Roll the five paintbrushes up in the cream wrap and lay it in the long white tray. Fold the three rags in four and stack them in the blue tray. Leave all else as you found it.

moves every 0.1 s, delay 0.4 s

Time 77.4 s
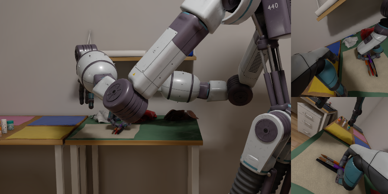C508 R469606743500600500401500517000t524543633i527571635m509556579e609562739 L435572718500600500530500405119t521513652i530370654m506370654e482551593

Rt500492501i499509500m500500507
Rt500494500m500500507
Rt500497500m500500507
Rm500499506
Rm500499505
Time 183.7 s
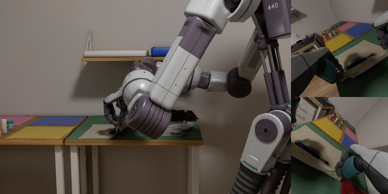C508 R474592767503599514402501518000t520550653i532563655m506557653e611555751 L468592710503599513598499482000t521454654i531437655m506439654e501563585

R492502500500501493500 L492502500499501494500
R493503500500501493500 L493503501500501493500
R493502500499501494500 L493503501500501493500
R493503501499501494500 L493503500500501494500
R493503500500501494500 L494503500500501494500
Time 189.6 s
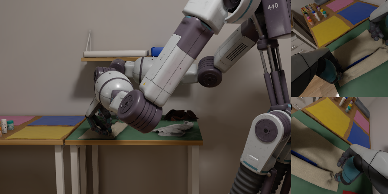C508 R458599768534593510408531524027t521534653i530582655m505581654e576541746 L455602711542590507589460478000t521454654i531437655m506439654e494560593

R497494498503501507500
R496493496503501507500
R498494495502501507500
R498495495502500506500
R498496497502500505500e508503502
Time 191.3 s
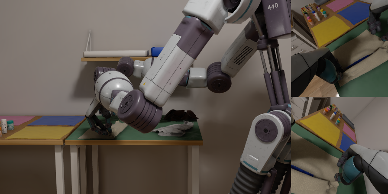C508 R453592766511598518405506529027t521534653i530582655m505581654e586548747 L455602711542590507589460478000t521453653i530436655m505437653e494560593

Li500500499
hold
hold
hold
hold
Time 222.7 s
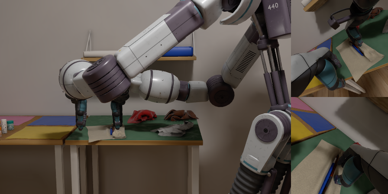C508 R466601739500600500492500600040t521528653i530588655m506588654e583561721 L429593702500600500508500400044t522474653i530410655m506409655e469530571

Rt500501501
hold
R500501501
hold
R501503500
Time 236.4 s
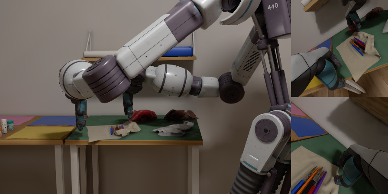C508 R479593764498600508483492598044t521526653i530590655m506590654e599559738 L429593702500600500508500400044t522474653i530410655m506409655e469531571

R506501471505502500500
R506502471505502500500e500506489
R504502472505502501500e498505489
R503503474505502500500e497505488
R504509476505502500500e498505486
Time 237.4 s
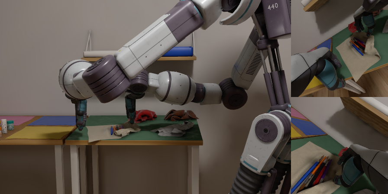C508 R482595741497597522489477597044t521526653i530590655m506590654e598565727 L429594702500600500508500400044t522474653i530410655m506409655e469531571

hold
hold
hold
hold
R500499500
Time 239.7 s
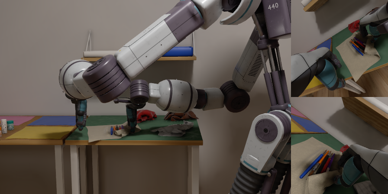C508 R483602736497596527491473596043t521527653i530590655m506590654e599567723 L429594702500600500508500400044t522474653i530410655m506409655e469531571

R501500500
R503501500
R505501500
R509501500
R511501500t499498500
R512501500
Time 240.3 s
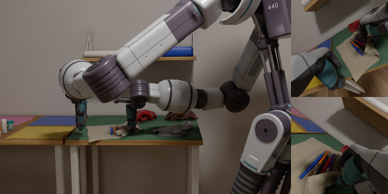C508 R483602736497596527491473596044t521526653i530590655m506590654e599567723 L429594702500600500508500400044t522474653i530410655m506409655e469531571

R513501499
R513501499
R513501500501500500500
R512501500
R511501499
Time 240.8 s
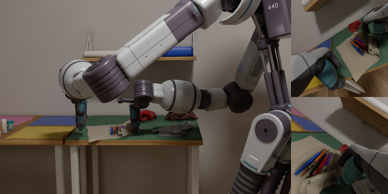C508 R488602736497596527491473596044t522526653i530590655m506590654e603569723 L429593702500600500508500400044t522474653i530410655m506409655e469531571

R509501499t498498501
R506501500
hold
Rt498498500
hold
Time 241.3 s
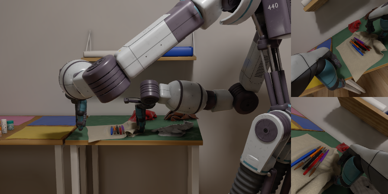C508 R494602736497596528491472596044t522526653i530590655m506590654e610570724 L429594702500600500508500400044t522474653i530410655m506409655e469531571

hold
R500499500
R500497499e498498504
R499496497500499499500
R497495496t501501500
R497497492
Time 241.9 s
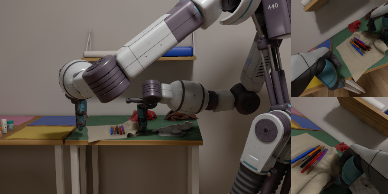C508 R496602735497596527491472596044t522526653i530590655m506590654e611570724 L429594702500600500508500400044t522474653i530410655m506409655e469531571

R496499490
R496500491
R495501493
R494503494
R494505494
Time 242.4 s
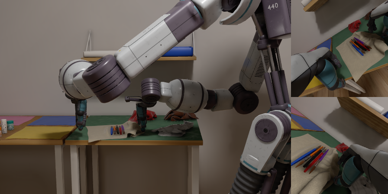C508 R495600733498596527490473596045t521525654i530590655m506590654e609570724 L429593702500600500508500400044t522474653i530410655m506409655e469530571

R496505496
R497504498
R498502499
hold
hold
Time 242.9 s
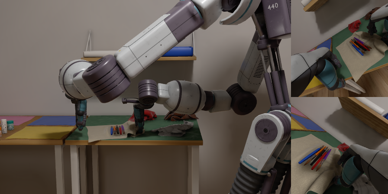C508 R492602729498596527490472596045t521525654i530590655m506590654e606570721 L429593702500600500508500400044t522474653i530410655m506409655e469531571

R502501499t501499500
R505501498500501501500
R508501498
R511501498t500497500
R512501498
R511501498t499497500e509501504
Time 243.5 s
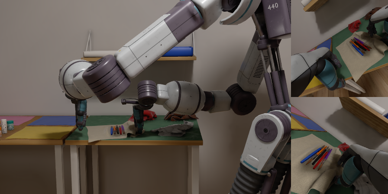C508 R492602729498596527490473596043t521527653i530590655m506590654e606570720 L429594702500600500508500400044t522474653i530410655m506409655e469531571

R509501498
R507501499
hold
Rt498497501
hold
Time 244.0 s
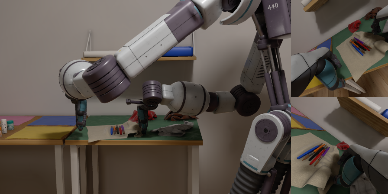C508 R497602727497596527491473596044t522526653i530590655m506590654e610572721 L429593702500600500508500400044t522474653i530410655m506409655e469531571

hold
R500493501t499502500i500497500m500497500
R499485503t499504499i500496499m500498499
R494481506499499499500t501511498i500493499m500497499
R489483509498498499500t501516497i500490498m500495499
R480485515496498499500t500499500i500501500m500500501e484491511
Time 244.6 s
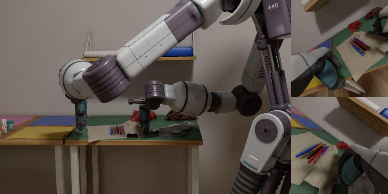C508 R498602727497596527491473596044t522526654i530590655m506590654e612572721 L429593702500600500508500400044t522474653i530410655m506409655e469531571

R471487521495497499500t499494501i500504501m500500501e478488512
R464489525495497499500m500502501e474487510
R462493525495498499500e472487507
R462495524495498500500e472487506
R462496521495497500500e473487505
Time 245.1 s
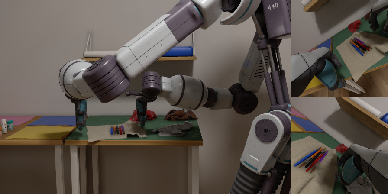C508 R494594731498597524488476596025t522538651i529581653m506585654e607569724 L429593702500600500508500400044t522474653i530410655m506409655e469531571

R463499519496497500500e473486504
R463501518496497500500e473485502
R462502518496497500500e472484501
R462503516496497500500e471483500
R462503515497497500500e470482500
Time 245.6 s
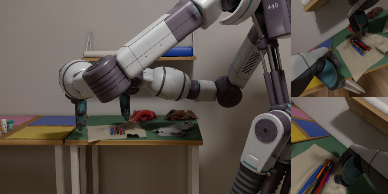C508 R474590744499599514483486598037t521529653i530587655m506587655e591562728 L429594702500600500508500400044t522474653i530410655m506409655e469531571

R462503513497497501500e470476505
R463505509497497501500e470470512
R465506507497497500500e470467514
R469513504497498500500e472469510
R473517502498499501500e475472505
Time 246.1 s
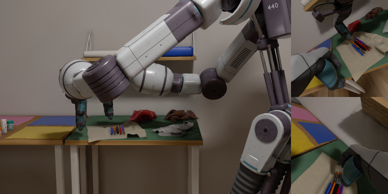C508 R453591753500600507478493597038t521529653i530587655m506587655e574552729 L429593702500600500508500400044t522474653i530410655m506409655e469531571

R479517501498499501500e480477501
R486515500e485484499
R494510500e493492500
R498503500500499501500
hold
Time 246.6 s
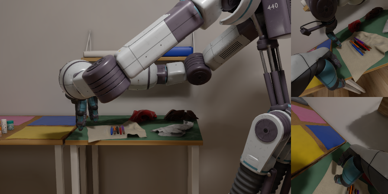C508 R435597756501600502474499597038t521529653i530587655m506587655e558535734 L429594702500600500508500400044t522474653i530410655m506409655e469531571

R501500500500500500500
hold
R500501500
R498504500
R497507501e495495499
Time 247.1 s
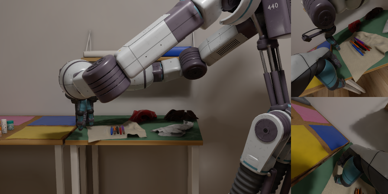C508 R431601757500600501473499596038t521529653i530587655m506587655e554530734 L429593702500600500508500400044t522474653i530410655m506409655e469530571

R496507501e494492501
R497506502499500500500e495493500
R498505501e497497499
hold
hold
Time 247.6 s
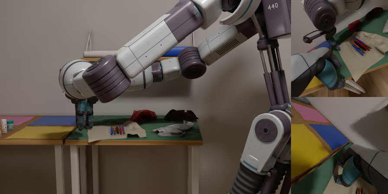C508 R431603757500600501473499596038t521529653i530587655m506587655e553530733 L429594702500600500508500400044t522474653i530410655m506409655e469531571

hold
hold
hold
hold
R500502500
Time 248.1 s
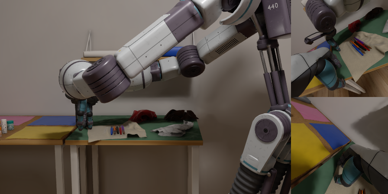C508 R430604757500600500473500596038t521529653i530587655m506587655e551528733 L429593702500600500508500400044t522474653i530410655m506409655e469531571

R500503500
R500503500
R501504500
hold
Ri501500500
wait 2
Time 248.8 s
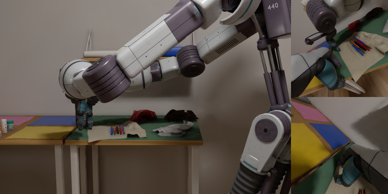C508 R430605757500600500473500596037t521529653i529587655m506587655e551528733 L429593702500600500508500400044t522474653i530410655m506409655e469531571

hold
Rt500503500i500497500m500496500
Rt500504500i500495500m500495500
Rm500495500
Rt500504500i500495500m500495500
R500503500i500495500m500495500
Rt500503500i500495500m500495500
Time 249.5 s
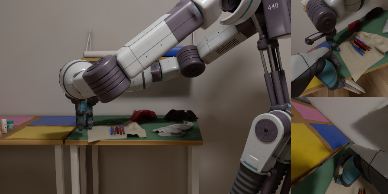C508 R430605757500600500473500596036t521530653i530586655m506586655e551528733 L429594702500600500508500400044t522474653i530410655m506409655e469531571

Rt500503500i500495500m500495500
Rt500504500i500495500m500495500
Rt500504500i500495500m500495500
Rt500504500i500495500m500494500
Rt500504500i500495500m500494500
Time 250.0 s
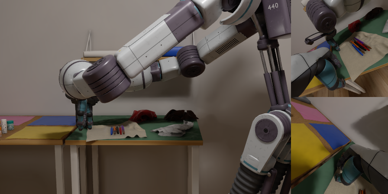C508 R430605757500600500473500596024t521534653i530579655m506578655e551528733 L429593702500600500508500400044t522474653i530410655m506409655e469531571

R501504500t500504500i500495500m500494500
Rt500504500i500495500m500494500
Rt500505500i500495500m500494500
Rt500505500i500495500m500494500
Rt500505500i500495500m500495500
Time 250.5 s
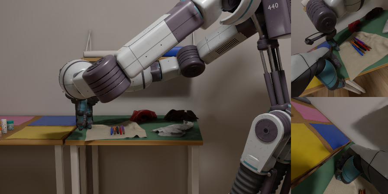C508 R430605757500600500473500596011t521540653i530572655m506570655e551528733 L429593702500600500508500400044t522474653i530410655m506409655e469531571

Rt500505500i500495500
R501503500t500506500i500495500
Rt500507499
R500504500t500506498i500495498m500498498
Rt501513496i499490497m500496498
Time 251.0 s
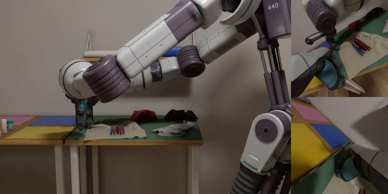C508 R430605757500600500473500596000t521545654i530565655m506561655e551528733 L429593702500600500508500400044t522474653i530410655m506409655e469531571

Rt502519494i499487495m500494497
R501503500t502522493i499486495m501494497
hold
hold
R500504501
hold
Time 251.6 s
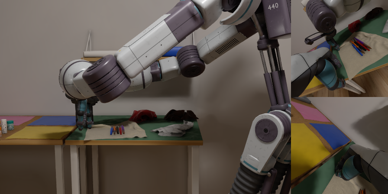C508 R430605757500600500473500596000t521546654i530563655m505561655e551528733 L429593702500600500508500400044t522474653i530410655m506409655e469531571

hold
hold
hold
hold
hold
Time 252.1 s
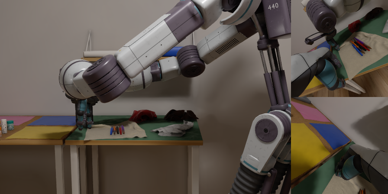C508 R430605757500600499473501596000t521547654i530562655m506560655e551528733 L429593702500600500508500400044t522474653i530410655m506409655e469530571

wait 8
R500501501
R500499502501501500500e500496504
R500497504501503500500e497492505
R500497506501504500500e495491502
R500498507500505500500e493490499
R499500508500505500500e492490498
R498499509500505500500e492490498
R499501507e494492498
R499500504500502500500e497495499
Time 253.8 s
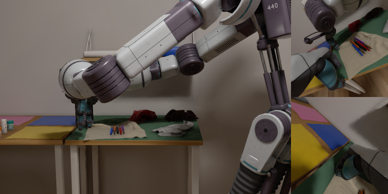C508 R430604759500600501476499597000t522547654i530562655m506560655e550526735 L429593702500600500508500400044t522474653i530410655m506409655e469531571

hold
hold
hold
hold
hold
